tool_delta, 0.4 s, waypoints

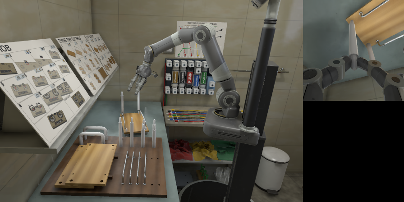R -78 413 1443, -29 95 8, -41 -4 -91, 5, tips 0 -15 176, 30 95 176, 0 14 178, -30 94 176. Camera 647, 1 33 94, 100 -3 0

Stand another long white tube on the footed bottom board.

R507498519499500500495t500510496i500500500m500485494r500500500
